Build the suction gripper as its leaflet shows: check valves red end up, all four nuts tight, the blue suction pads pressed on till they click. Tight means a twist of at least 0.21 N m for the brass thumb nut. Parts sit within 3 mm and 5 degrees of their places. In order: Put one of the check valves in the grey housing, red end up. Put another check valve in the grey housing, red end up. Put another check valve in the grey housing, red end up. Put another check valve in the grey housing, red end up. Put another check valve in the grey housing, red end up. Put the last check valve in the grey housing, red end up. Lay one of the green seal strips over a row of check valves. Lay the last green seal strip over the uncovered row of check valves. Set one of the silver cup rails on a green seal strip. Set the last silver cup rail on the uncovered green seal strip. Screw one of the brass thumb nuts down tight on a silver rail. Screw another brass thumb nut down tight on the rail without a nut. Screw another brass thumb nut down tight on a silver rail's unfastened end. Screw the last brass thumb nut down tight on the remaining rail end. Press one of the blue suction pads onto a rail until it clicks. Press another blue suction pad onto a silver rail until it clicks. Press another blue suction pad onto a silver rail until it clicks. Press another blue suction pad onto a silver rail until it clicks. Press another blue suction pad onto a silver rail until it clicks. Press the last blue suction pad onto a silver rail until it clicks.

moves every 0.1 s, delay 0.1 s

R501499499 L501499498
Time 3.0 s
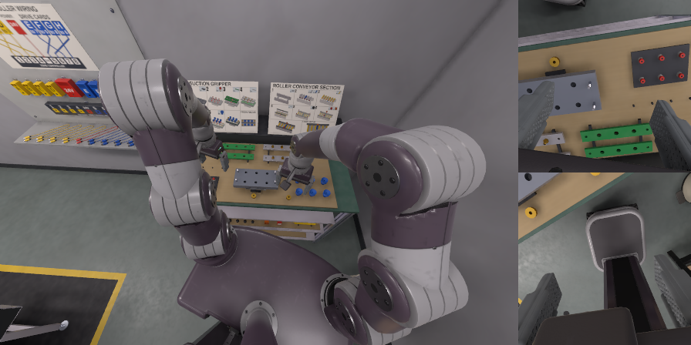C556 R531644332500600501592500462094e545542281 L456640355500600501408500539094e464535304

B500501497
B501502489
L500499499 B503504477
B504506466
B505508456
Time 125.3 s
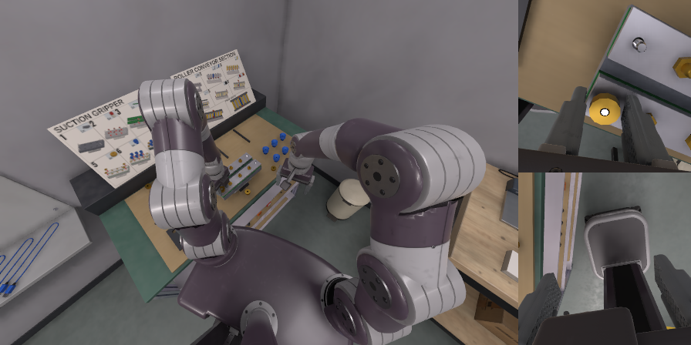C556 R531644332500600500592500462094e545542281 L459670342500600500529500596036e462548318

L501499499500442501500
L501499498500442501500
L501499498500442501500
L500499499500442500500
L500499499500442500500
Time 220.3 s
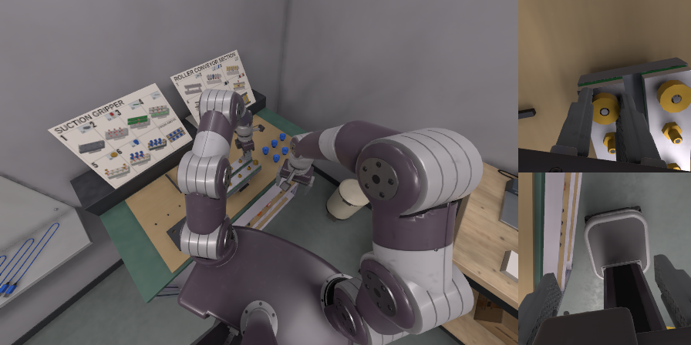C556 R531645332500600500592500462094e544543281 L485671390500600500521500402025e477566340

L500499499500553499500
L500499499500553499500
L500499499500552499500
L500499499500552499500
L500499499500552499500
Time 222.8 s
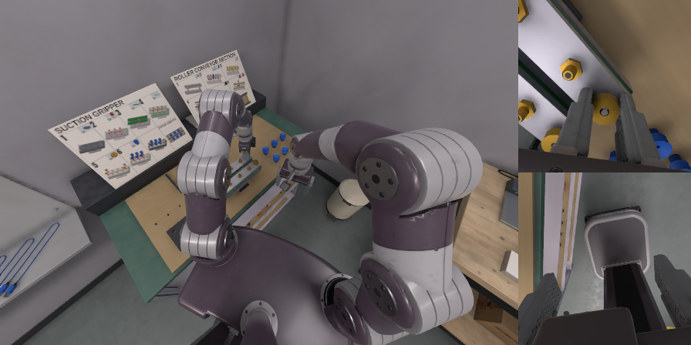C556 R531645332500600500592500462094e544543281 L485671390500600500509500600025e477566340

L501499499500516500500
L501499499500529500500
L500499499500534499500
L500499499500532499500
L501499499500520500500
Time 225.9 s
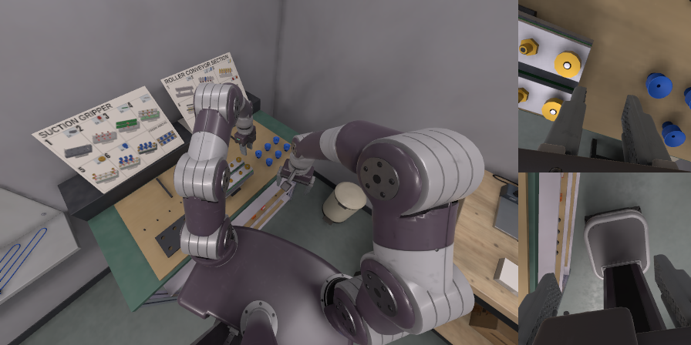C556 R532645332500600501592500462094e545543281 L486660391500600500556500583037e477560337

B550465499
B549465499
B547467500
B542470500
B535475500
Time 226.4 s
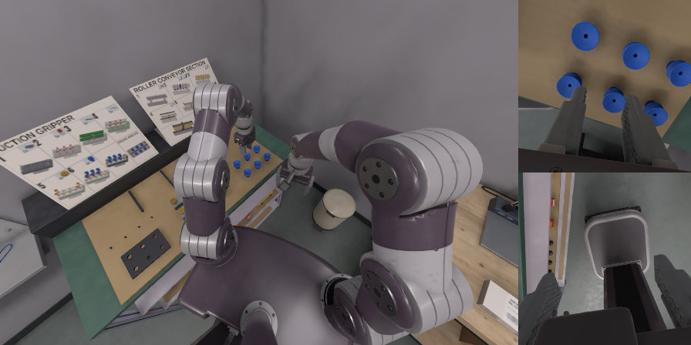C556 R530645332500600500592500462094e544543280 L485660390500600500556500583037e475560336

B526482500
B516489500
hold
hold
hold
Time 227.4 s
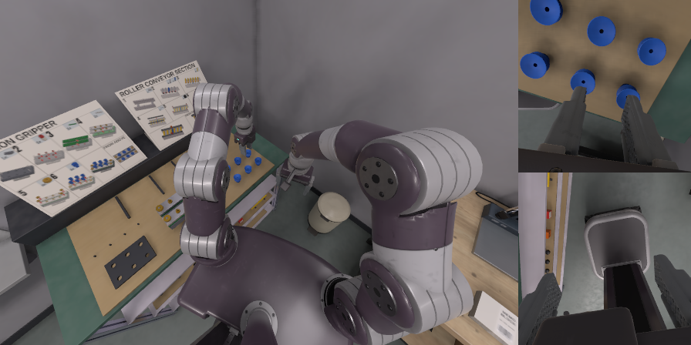C556 R531645332500600500592500462094e544543280 L485660390500600500556500583037e476560336

hold
hold
L502505493500489500517
L502513486500476500500
L502525480500469501500
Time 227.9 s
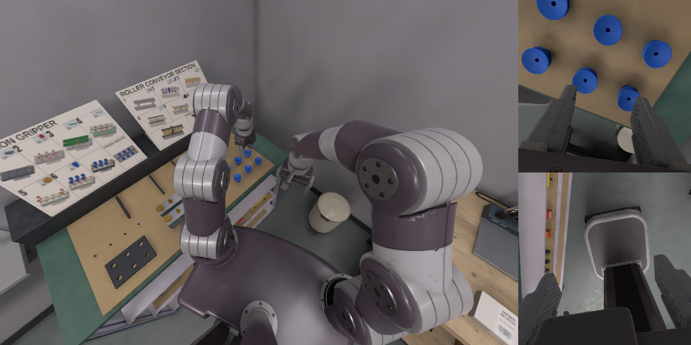C556 R531645332500600500592500462094e544543280 L486663388500600500540500592054e476560336

L503534479500467501500
L503532483501473500500
L502524489501482500500
L501512494500492500500
L500503497500498500500
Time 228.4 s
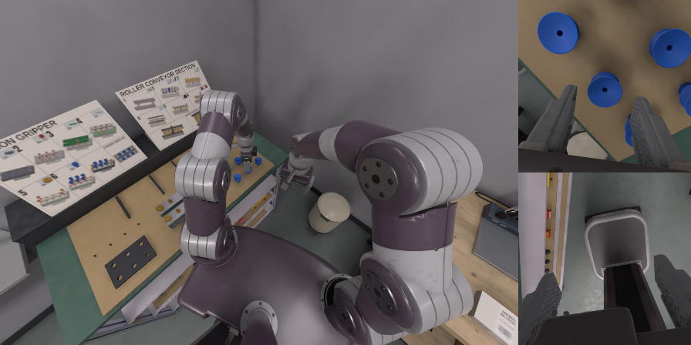C556 R531645332500600500592500462094e544543280 L487678381500600500500500600054e478566338

hold
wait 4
L501499499
hold
hold
L501505500
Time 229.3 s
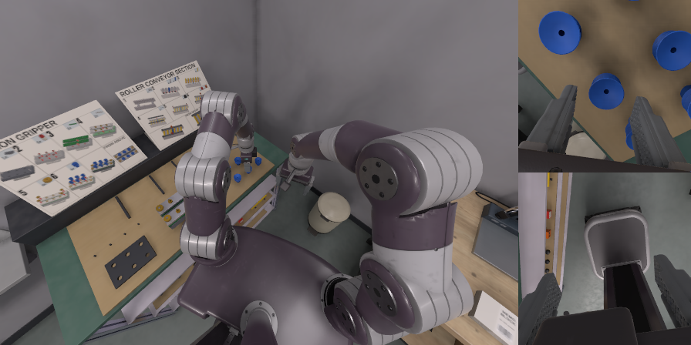C556 R531645332500600500592500462094e544543281 L487678381500600500499500600054e478566338

L501512501
L500515500
L500516499
L500515499
L500513499
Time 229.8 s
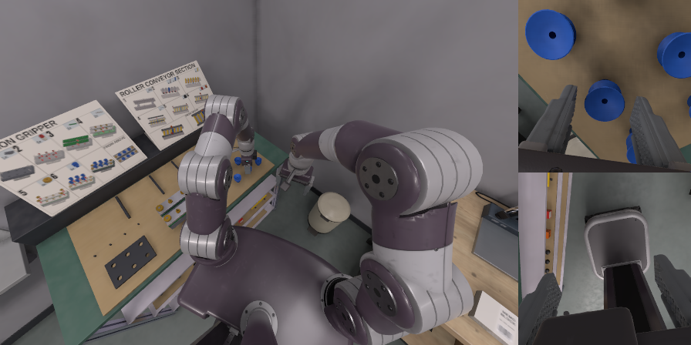C556 R531645332500600500592500462094e544543280 L487686381500600500499500600054e479572342

L501507499
hold
hold
L500498498500500500460
L500499498500500500460
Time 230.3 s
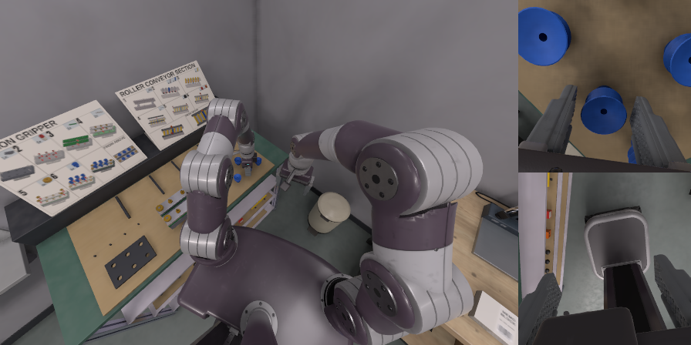C556 R531645332500600500592500462094e544543281 L487689381500600500499500600051e479573343

L500499499500500500464
hold
hold
hold
L500489499
L499477498
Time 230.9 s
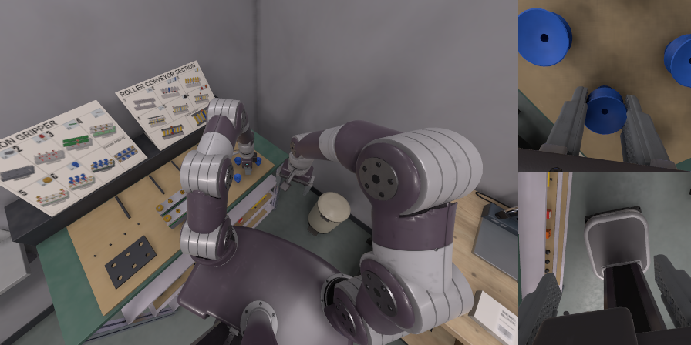C556 R531645332500600500592500462094e544543280 L487687381500600500500500600035e479572342

L493466493
L485460488
L475462482
L467467477
L463472474
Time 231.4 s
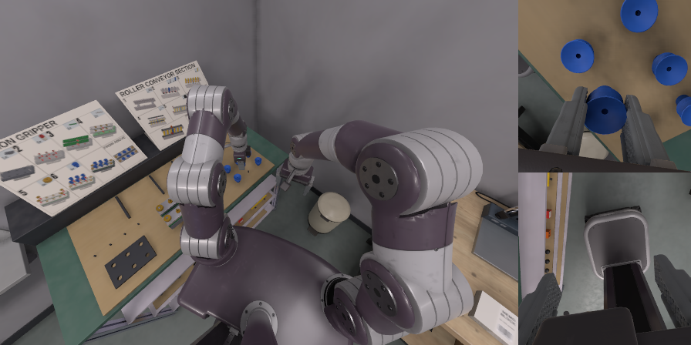C556 R531645332500600500592500462094e544543281 L476668375501600501499499600035e471556330

L460476473
L459480472
L459483471
L458485470
L457486469
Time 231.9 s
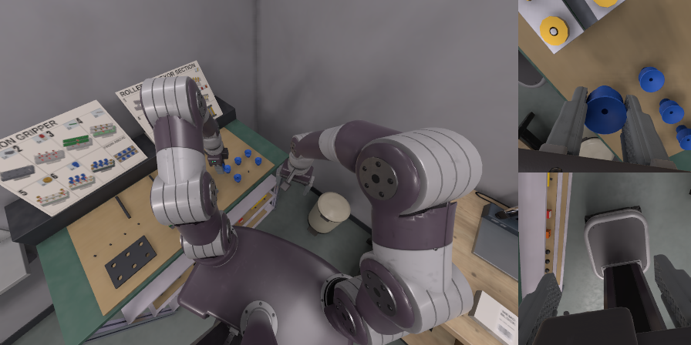C556 R531645332500600500592500462094e545543281 L454658360501600501499499600035e461546316

L457488469
L457490470
L457492470
L457493469
L456496469
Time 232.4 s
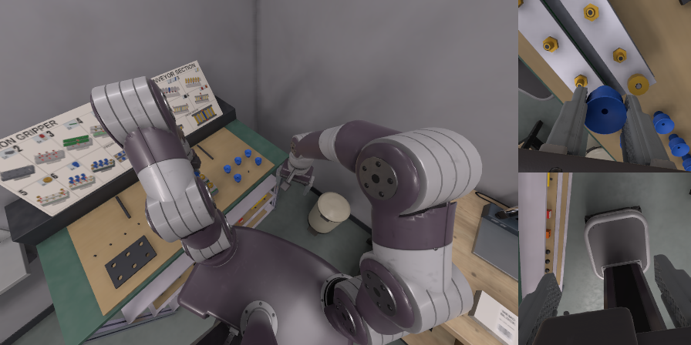C556 R531645332500600500592500462094e545543281 L430653345501600501499499600035e452542305

L456499470
L458504471
L461508473
L471513479500500501500
L483516487
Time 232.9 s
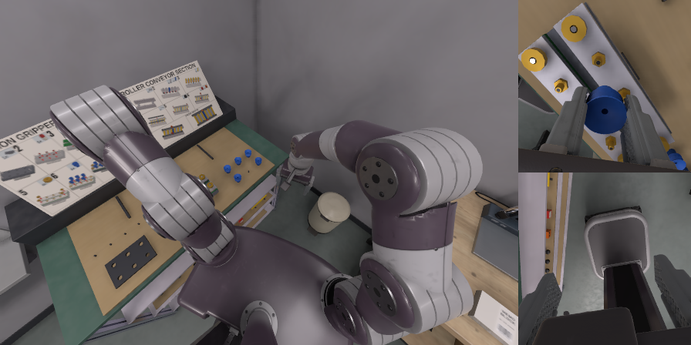C556 R531645332500600501592500462094e545543281 L408656331501600501499499600035e441545302

L493511494
hold
L501499499
hold
hold
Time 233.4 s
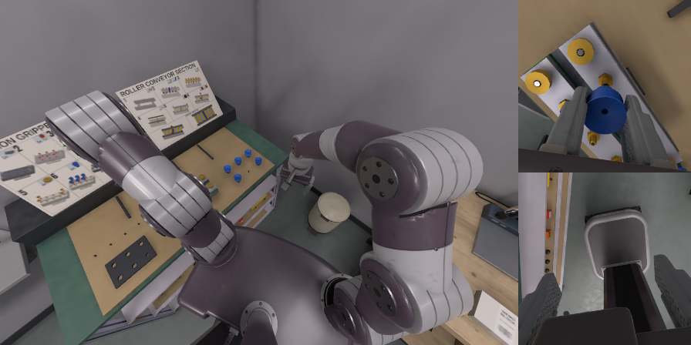C556 R531645332500600501592500462094e545543281 L406659330500600500499500600035e439546302

hold
L499503499
L498506499
L498507499
L499506499500500500500
L501507499
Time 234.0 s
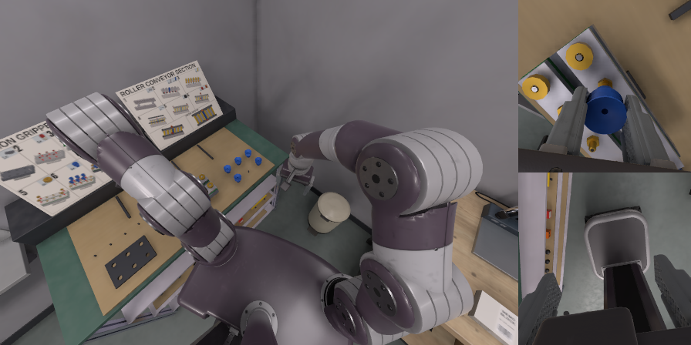C556 R531645332500600501592500462094e545543281 L405662330500600500499500600035e437548304

L501508499
L501510499
L500511499
L500506499
hold
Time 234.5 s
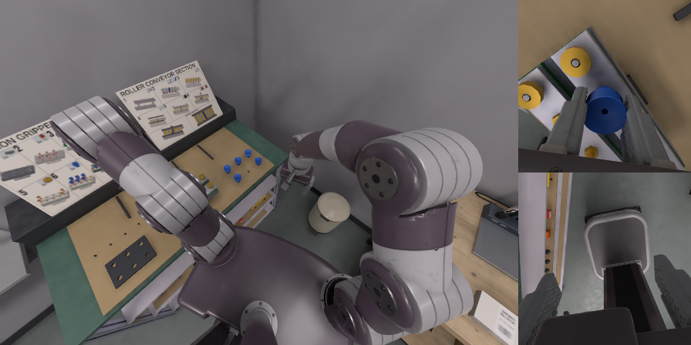C556 R531645332500600501592500462094e544543281 L405666330500600500499500600035e434550306

hold
hold
L500501499
L500498499
L500497499
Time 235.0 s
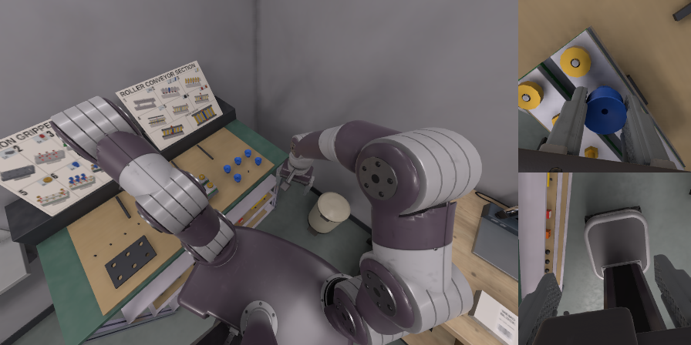C556 R531645332500600500592500462094e545543281 L405666330500600500499500600035e435550305

hold
hold
L500497499499500500511
hold
hold
hold
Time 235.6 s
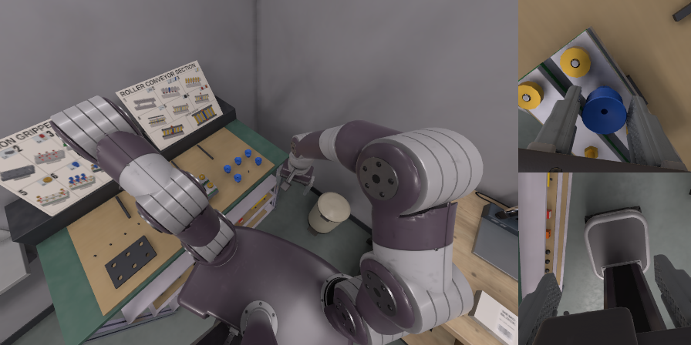C556 R531645332500600501592500462094e545543281 L405665330500600500499500600046e435550305

hold
hold
L501488499
L503477500
L512473509
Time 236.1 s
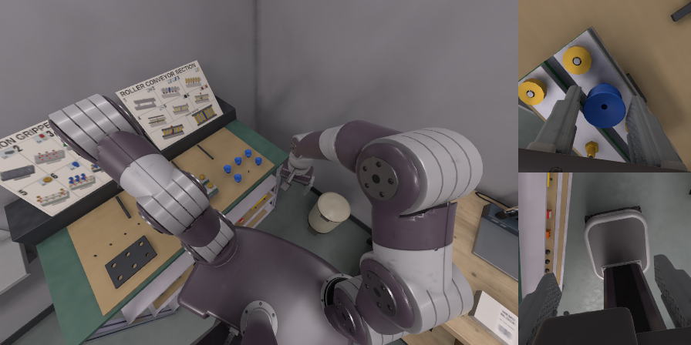C556 R531645332500600500592500462094e545543281 L406661330500600500499500600046e438547303

L522476520500500500508
L531486529
L536496535
L537503537
L537506537
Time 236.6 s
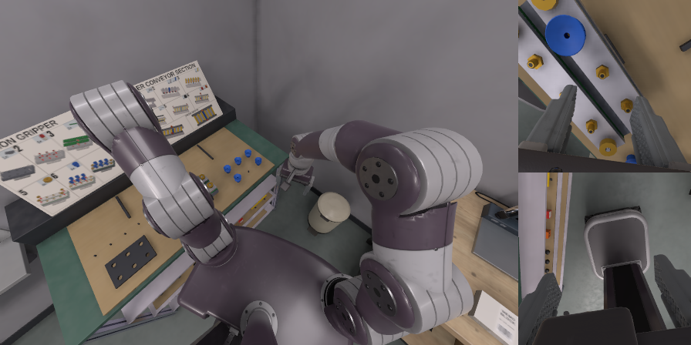C556 R531645332500600501592500462094e545543281 L422655346499600499499501600054e448545309

L538508536
L538510535
L538513535
L538515535
L537517534
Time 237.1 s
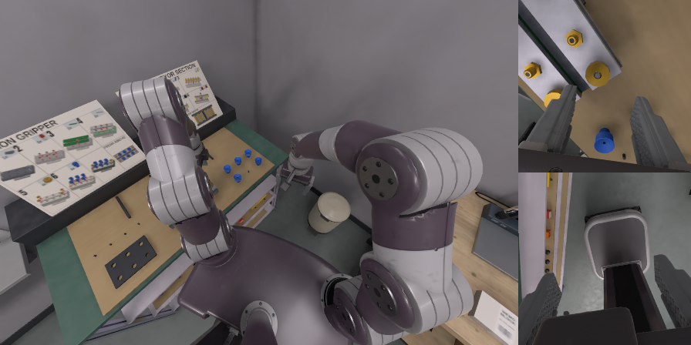C556 R531645332500600501592500462094e545543281 L442661366499600499499501600054e455551323

L535520533
L532524531
L529527527
L520526518
L511522509
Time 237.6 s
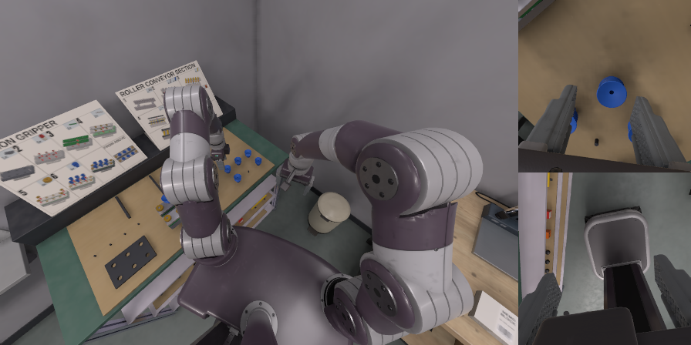C556 R531645332500600501592500462094e545543280 L458674381500600499499501600054e462563337

L505513503
hold
hold
hold
hold
L500506499
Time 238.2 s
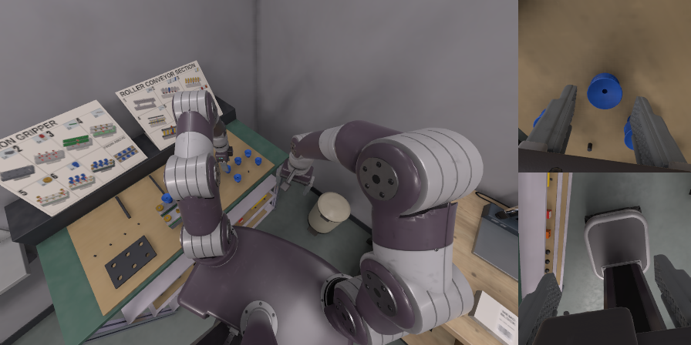C556 R531645332500600500592500462094e545543281 L459678382500600500499500600054e462566339

L500513499
L501516499
L501516499
L501515499
L500512499
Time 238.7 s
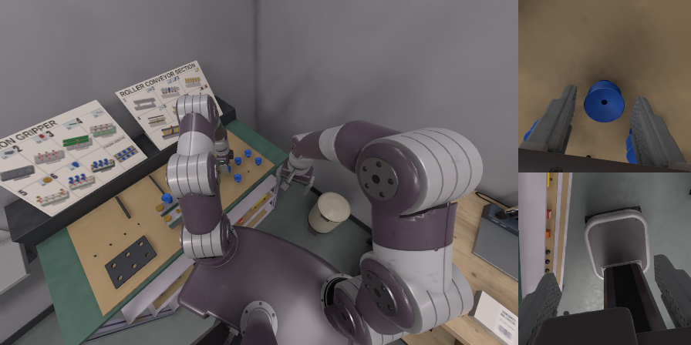C556 R531645332500600500592500462094e545543281 L459686382500600500499500600054e462572343

L500507499
hold
hold
L501498498500500500460
L501499498500500500460
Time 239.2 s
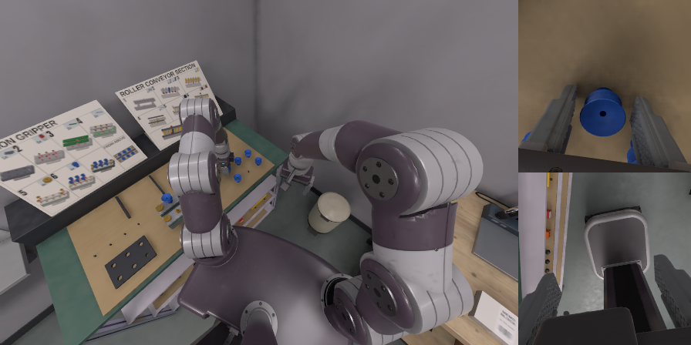C556 R531645332500600500592500462094e545543281 L459689382500600500499500600054e462573343

L500499499500500500460
L500499499500500501490
L500499499500500501490
L501499499500500500490
hold
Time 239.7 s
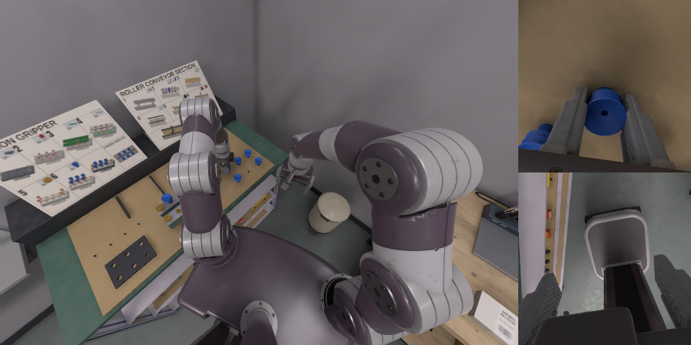C556 R531645332500600500592500462094e545543281 L459689382500600499499501600035e462573343

hold
hold
hold
L500489499
L500478498
L498466495
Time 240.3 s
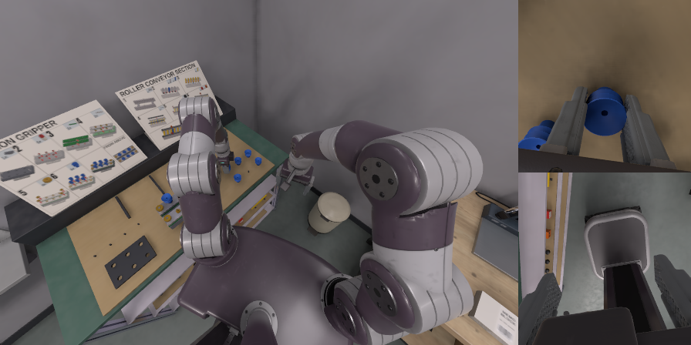C556 R531645332500600500592500462094e545543280 L459684382500600500499500600035e462570341

L495458490
L490457482
L485460475
L480466468
L477472464
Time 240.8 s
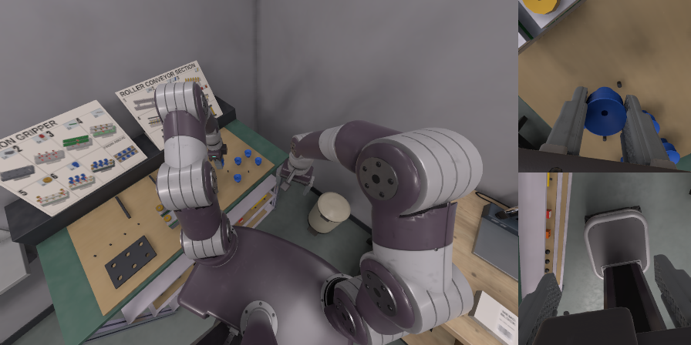C556 R531645332500600500592500462094e545543281 L452663372500600501499499600035e459553326

L475478460
L474483458
L474487458
L473490457
L473493456
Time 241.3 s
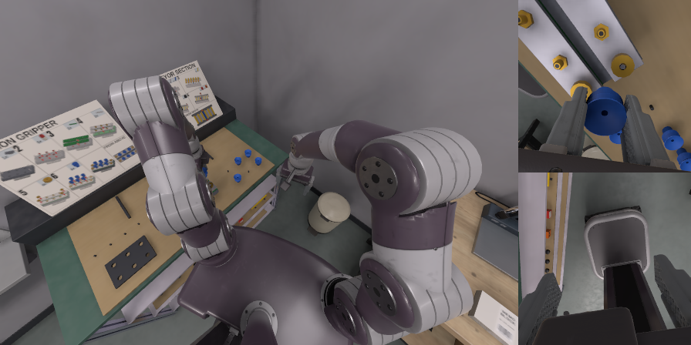C556 R531645332500600500592500462094e545543281 L437655350500600500499500600035e455544309

L473495456
L473498456
L473502456
L473506458
L476509461500500501500
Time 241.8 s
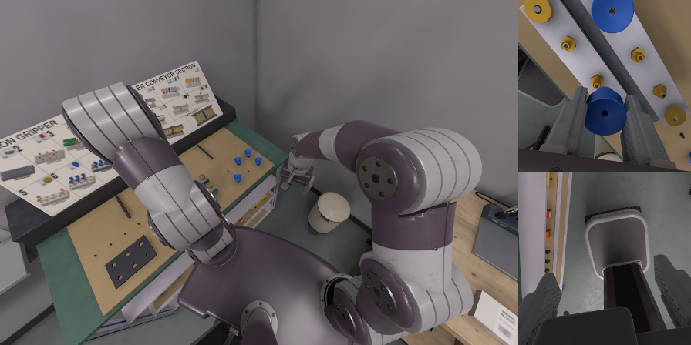C556 R531645332500600500592500462094e545543281 L422655328500600500499500600035e450541298

L482513471
L489514481499500501500
L495508490
L499502496
hold
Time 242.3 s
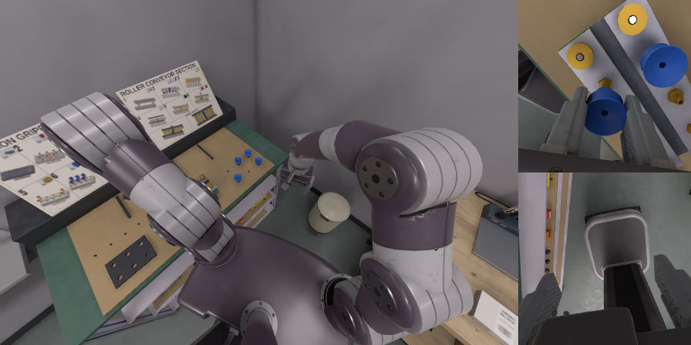C556 R531645332500600500592500462094e545543281 L416660319500600500499500600035e445543297

hold
hold
hold
L500504500
L500508500
L501509500
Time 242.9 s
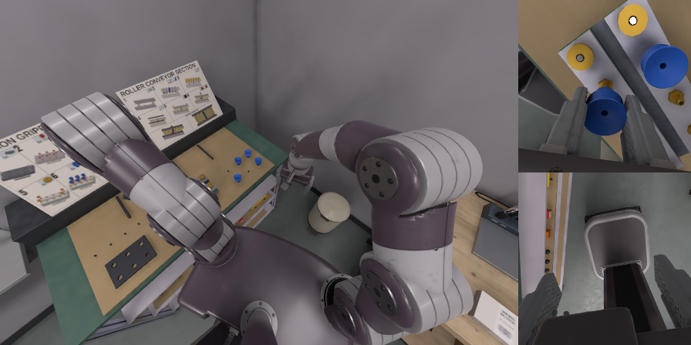C556 R531645332500600501592500462094e545543281 L416662319500600500499500600035e443544298

L501509500
L501510499
L501510499
L501506499
hold
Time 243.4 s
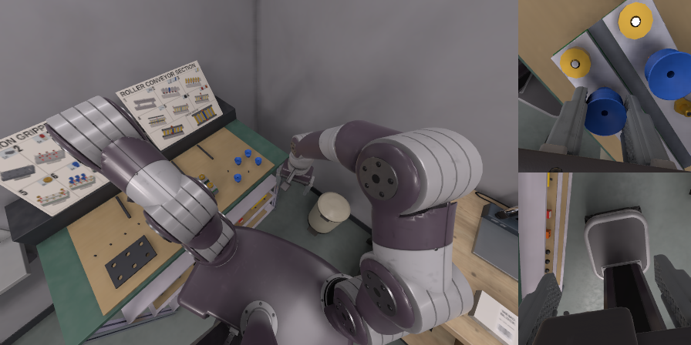C556 R531645332500600501592500462094e544543281 L416666319500600500499500600035e440547300

hold
L501501499
L501498499
L501497499
hold
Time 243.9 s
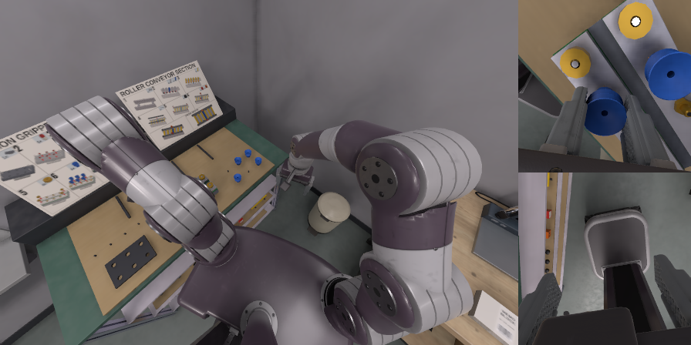C556 R531645332500600500592500462094e545543281 L416666319500600500499500600035e441546299

hold
L501497499500500500511
hold
hold
hold
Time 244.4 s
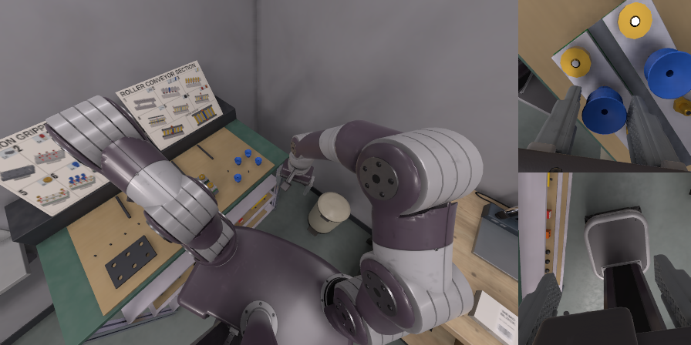C556 R531645332500600501592500462094e545543281 L416666319500600500499500600046e441546299

hold
hold
L500489499
L502478501
L512474509
L523477518500500500508
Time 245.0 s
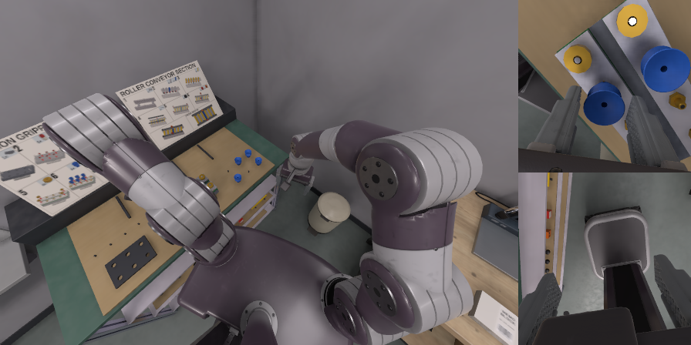C556 R531645332500600500592500462094e545543281 L417660320500600500499500600046e447542296

L532487526
L537498532
L539504534
L540507534
L540509533
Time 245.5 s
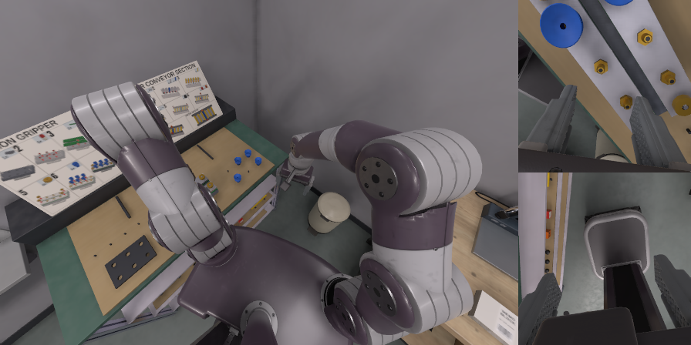C556 R531645332500600501592500462094e545543281 L435656336499600499499501600054e456542303

L540511533
L540513533
L539514533
L538516532
L538518531
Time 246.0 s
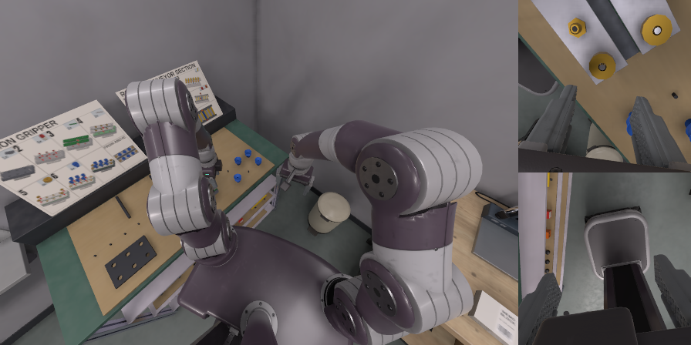C556 R531645332500600501592500462094e545543281 L456663354499600499499501600054e463548318

L536522530
L532524526
L523524518
L513521510
L506512504
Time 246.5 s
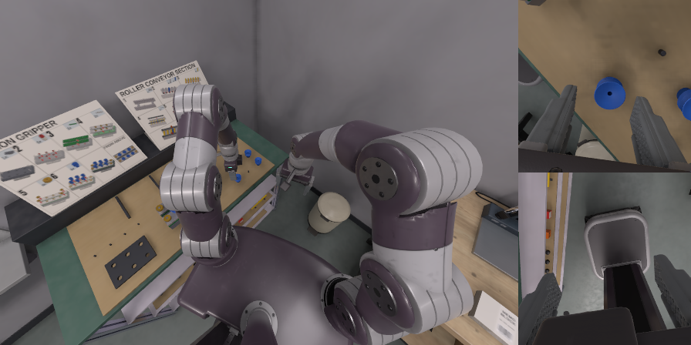C556 R531645332500600501592500462094e544543280 L472676367500600499499501600054e470560332

hold
hold
hold
hold
L501506499
